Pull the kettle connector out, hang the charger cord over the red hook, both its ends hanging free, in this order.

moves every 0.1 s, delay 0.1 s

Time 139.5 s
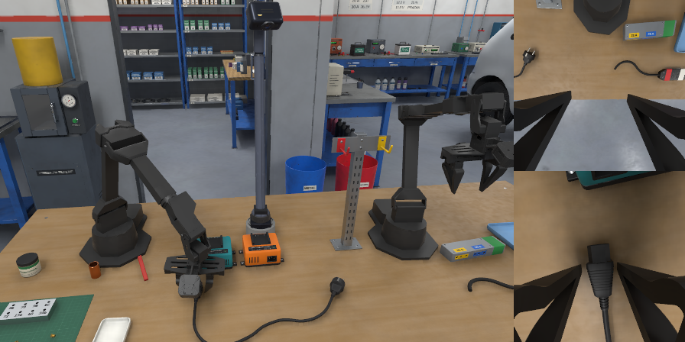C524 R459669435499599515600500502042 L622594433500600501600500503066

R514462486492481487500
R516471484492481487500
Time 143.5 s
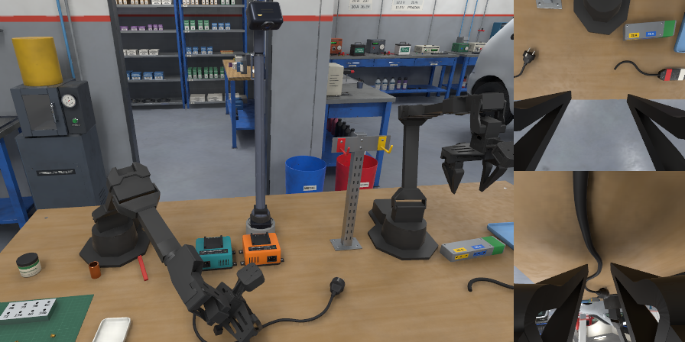C524 R501665403562570535451499587026 L622594433500600501600500503066

R503500494503500493500
R504495495501500494500
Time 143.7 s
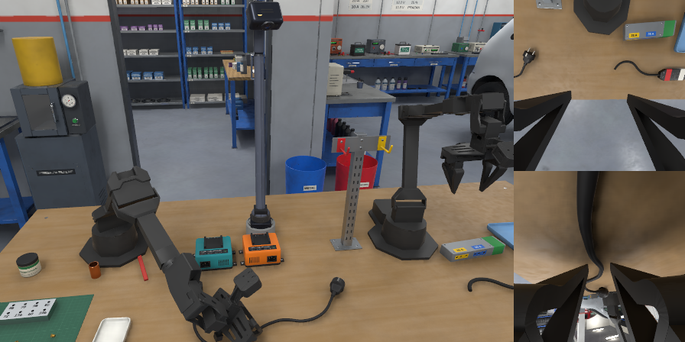C524 R501667403565566537450500587026 L622594433500600501600500503066

R504494496500500496475
hold
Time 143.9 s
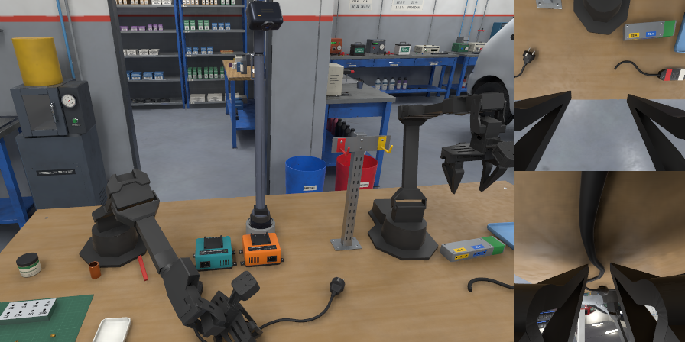C524 R501667402567564538450500587025 L622594433500600501600500503066

hold
hold
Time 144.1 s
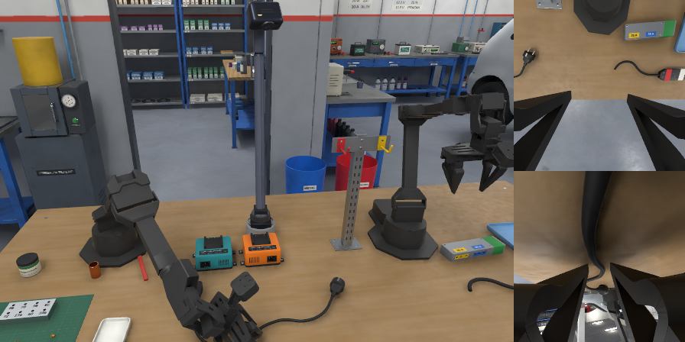C524 R501667402567563539450500587025 L622594433500600501600500503066

hold
hold
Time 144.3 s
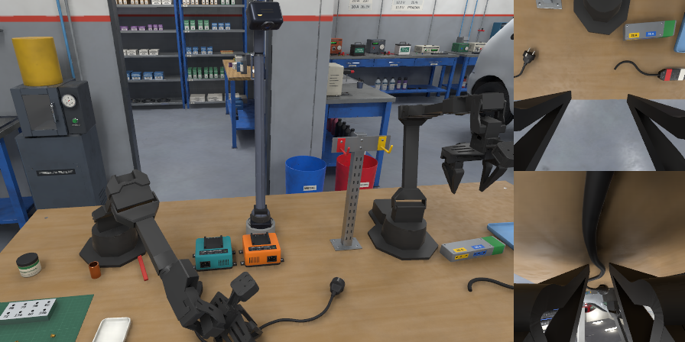C524 R501667402567563538450500587018 L622594433500600501600500503066

hold
hold
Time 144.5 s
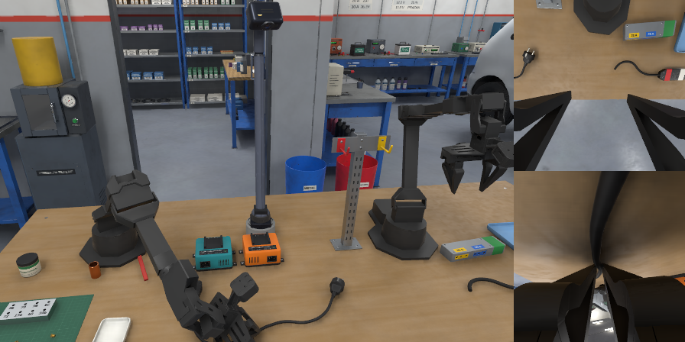C524 R501668402567563538451500587005 L622594433500600501600500503066

hold
hold
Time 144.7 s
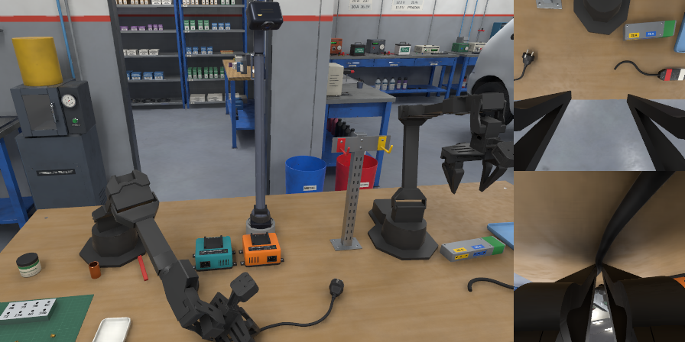C524 R501668402567563538451500587005 L622594433500600501600500503066

R502484499499501498500
R502472500499501496500
R503452504500503493500
R505431508501504490500
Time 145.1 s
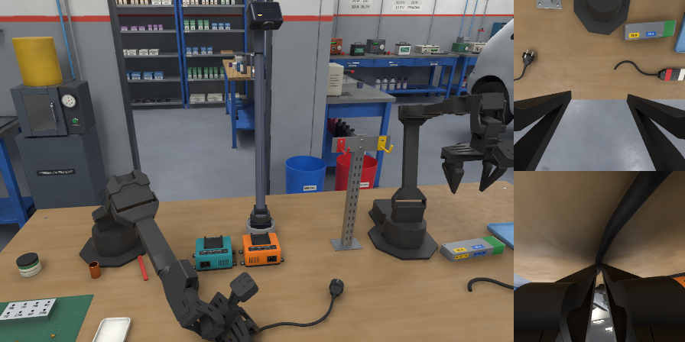C524 R501667402568563539451499587005 L622594433500600501600500503066

R507415513501506487500
R509411519502506486500
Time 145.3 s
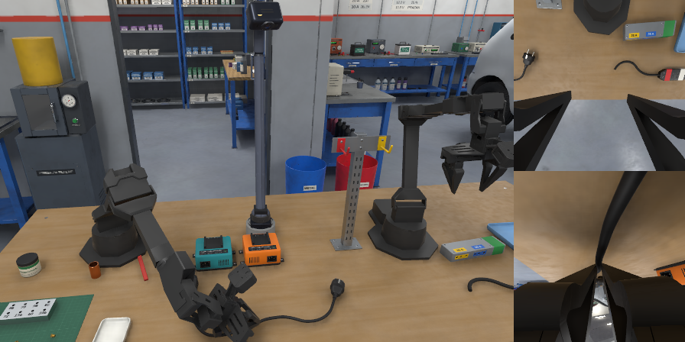C524 R501659404571559538453500588005 L622594433500600501600500503066

R510413524502506486500
R512414528502506486500
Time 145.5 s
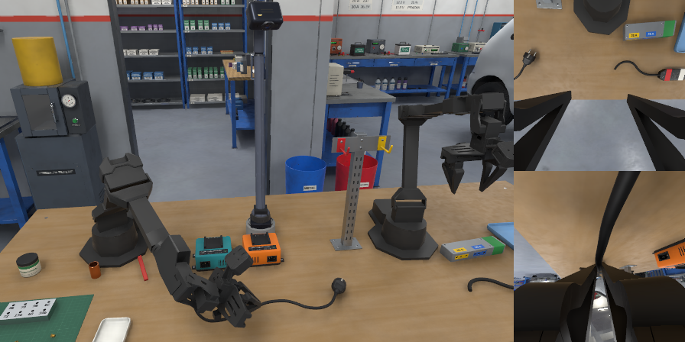C524 R502648406576554537456501590005 L622594433500600501600500503066

R513415530502505486500
R513414532502505486500
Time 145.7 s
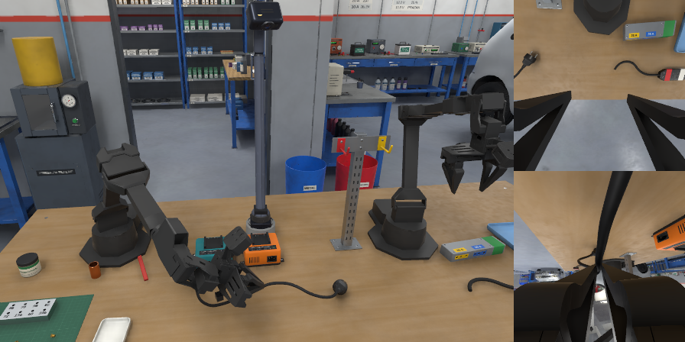C524 R504637411580549535459501591005 L622594433500600501600500503066

R513416532502505486500
R514417533502506486500
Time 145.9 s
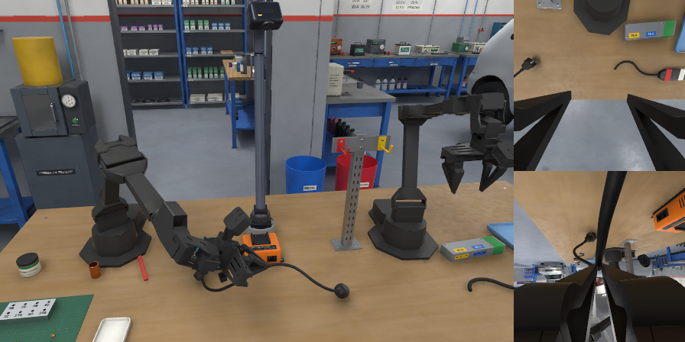C524 R506627415584543534462501592005 L622594433500600501600500503066

R519418535502505486500
R524418537501505486500
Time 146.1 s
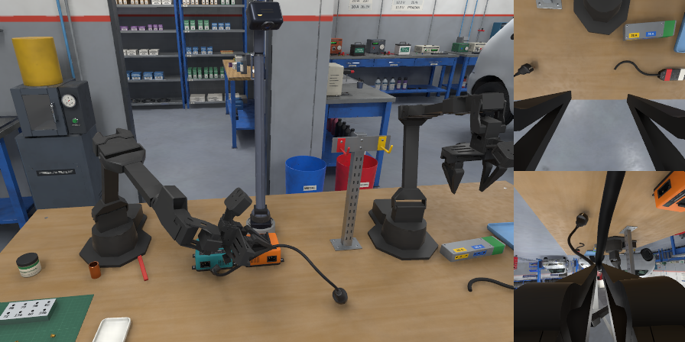C524 R508616420587537532465501594005 L622594433500600501600500503066

R531421540501504487500
R536425540500504487500
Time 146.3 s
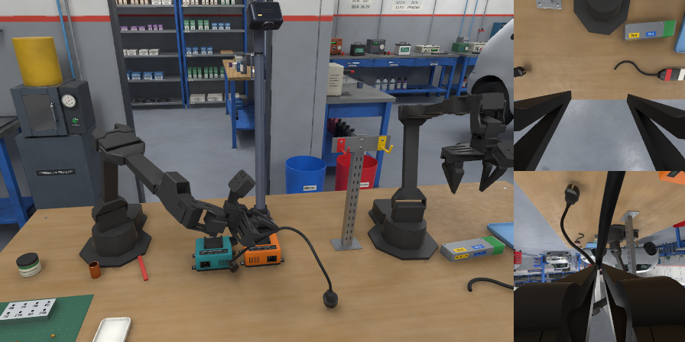C524 R512608425589533530468501595005 L622594433500600501600500503066

R543436539500503489500
R548447537500503491500
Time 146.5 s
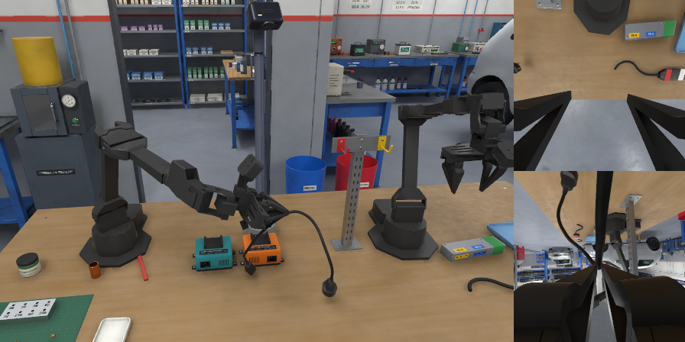C524 R519600431591529529470501595005 L622594433500600501600500503066

R551452537501502492500
R553460537501502493500
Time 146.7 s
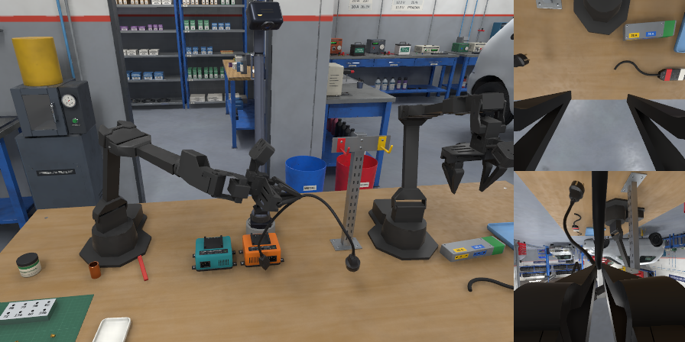C524 R527592437593525528471501596005 L622594433500600501600500503066

R551461537500502494500
R548460536500502493500
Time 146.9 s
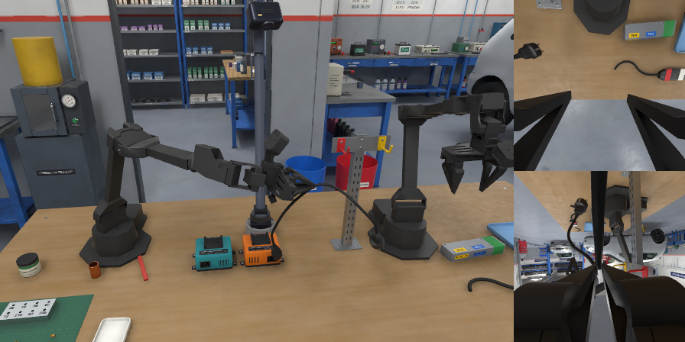C524 R535589442594522527472500596005 L622594433500600501600500503066

R543461533499502494500
R538464529499502494500
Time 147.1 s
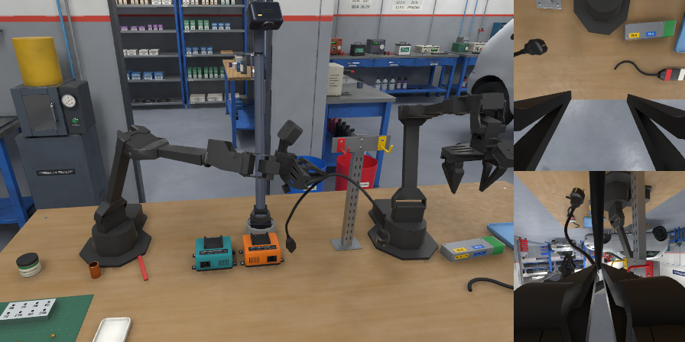C524 R544584448594521527473499596005 L622594433500600501600500503066

R532466526499502494500
R527468523
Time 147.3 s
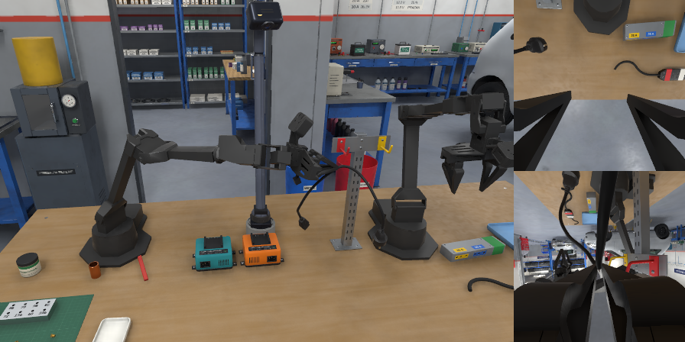C524 R550581453595519526474499597005 L622594433500600501600500503066

R522470519499501494500
R517473514
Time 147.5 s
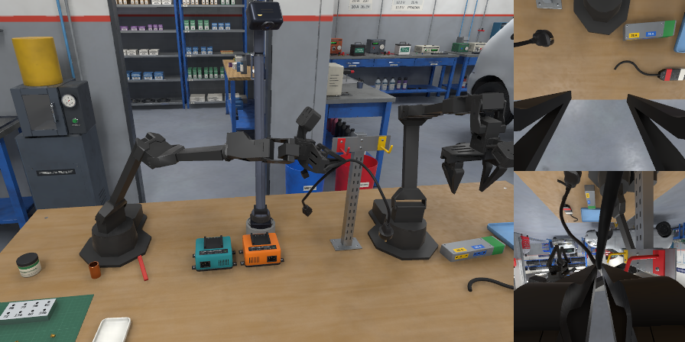C524 R555579456595518525475499597005 L622594433500600501600500503066

R512476509498501495500
R506479506
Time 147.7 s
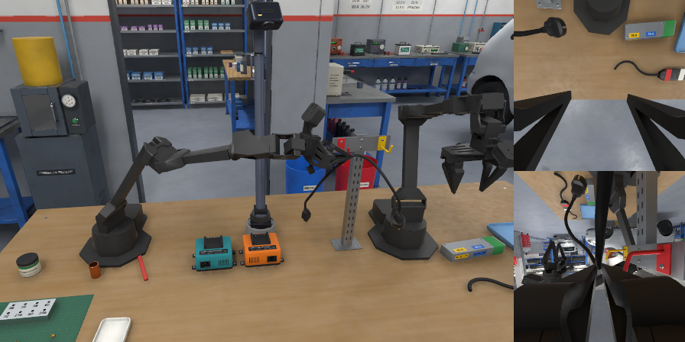C524 R558577458595517525475499597005 L622594433500600501600500503066

R502481504
hold
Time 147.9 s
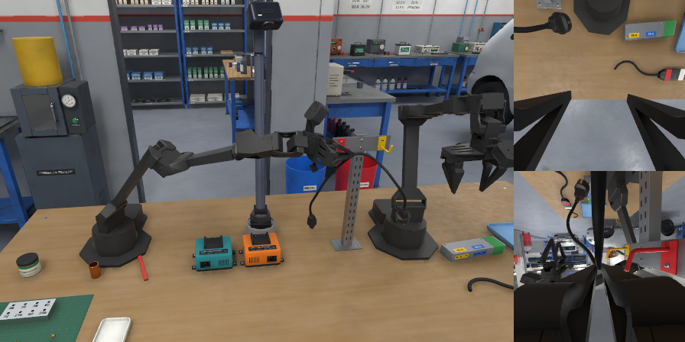C524 R560576459596517524476500597005 L622594433500600501600500503066

hold
R497484503
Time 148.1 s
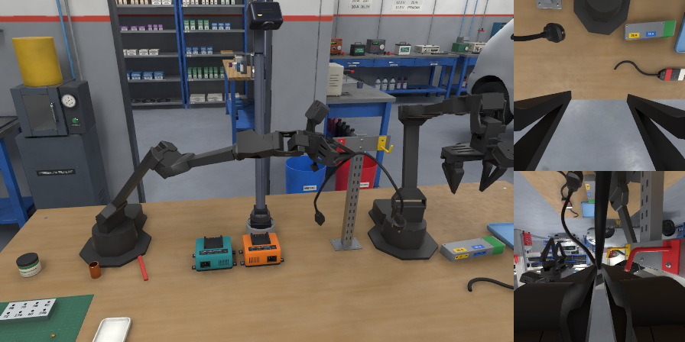C524 R560576459596517524476500597005 L622594433500600501600500503066

hold
hold
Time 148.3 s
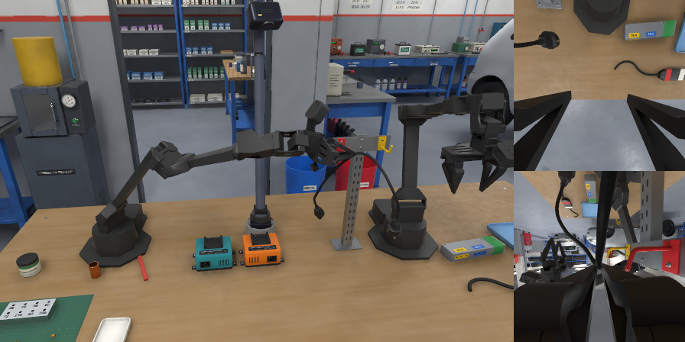C524 R560576459596517524476501597005 L622594433500600501600500503066

hold
hold
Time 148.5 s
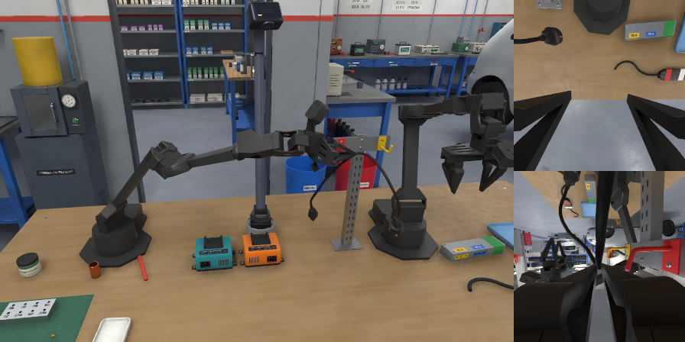C524 R560576459596517524476501597005 L622594433500600501600500503066

hold
hold
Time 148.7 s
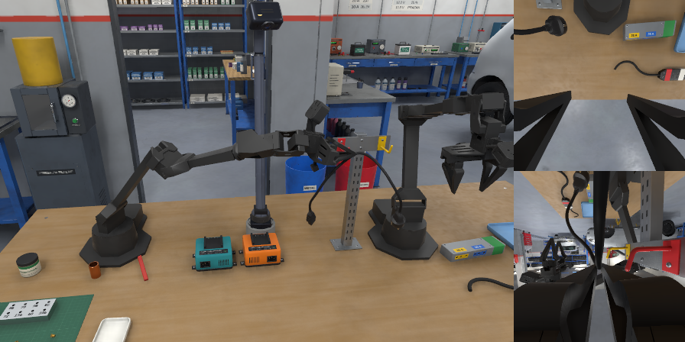C524 R560576459596517524476501597005 L622594433500600501600500503066

hold
hold
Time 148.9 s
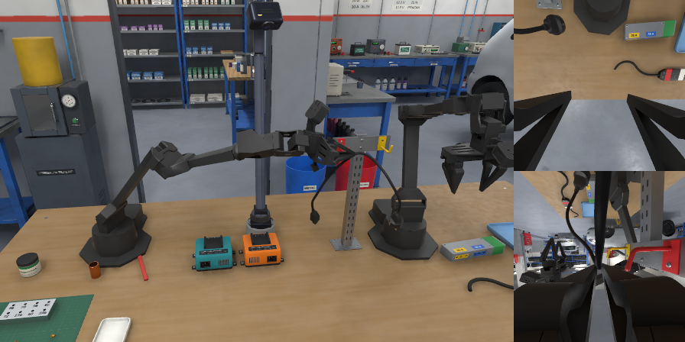C524 R560576459596517524476501597005 L622594433500600501600500503066

hold
hold
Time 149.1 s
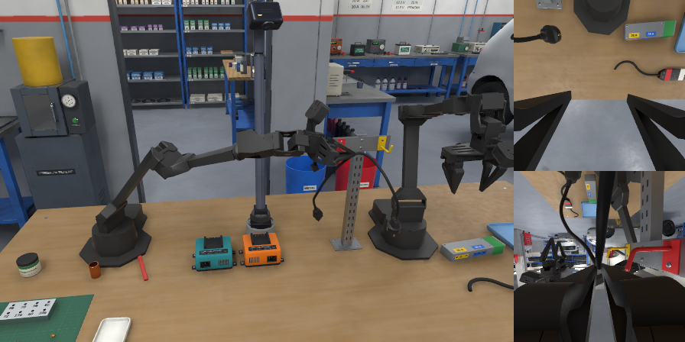C524 R560576459596517524476501597005 L622594433500600501600500503066

hold
hold
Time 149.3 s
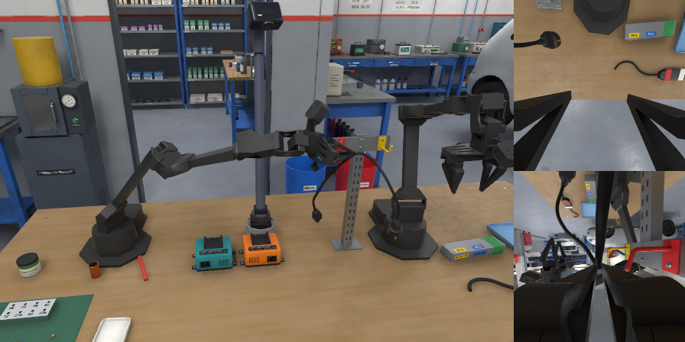C524 R560576459596517524476501597005 L622594433500600501600500503066

hold
hold
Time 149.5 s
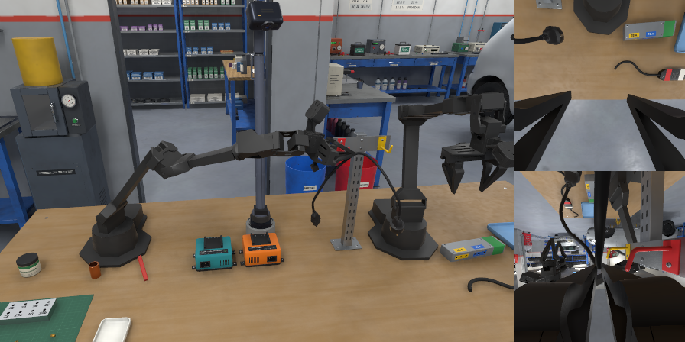C524 R560576459596517524476501597005 L622594433500600501600500503066

hold
hold
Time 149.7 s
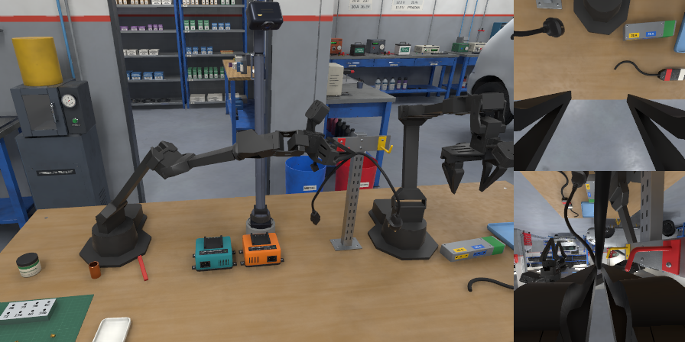C524 R560576459596517524476501597005 L622594433500600501600500503066

hold
hold
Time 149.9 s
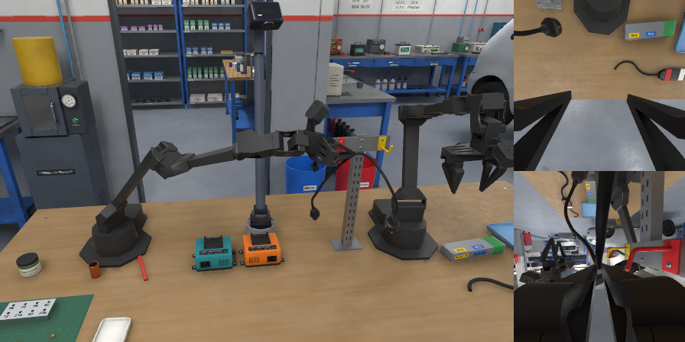C524 R560576459596517524476501597005 L622594433500600501600500503066

hold
hold
